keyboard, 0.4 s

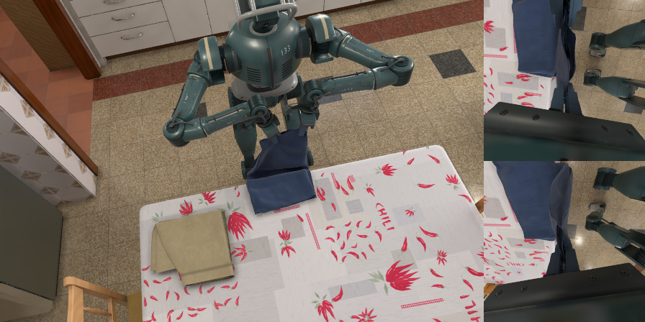R -8 1207 817, 23 97 -3, -42 13 90, 7. L 99 1209 848, -19 97 -13, -6 12 99, 5. Base. Camera 1404, -9 85 51, 99 11 0

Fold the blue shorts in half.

R> d7 f4 s24 i1 j1 x1 L> d7 f4 s25 i1 x5
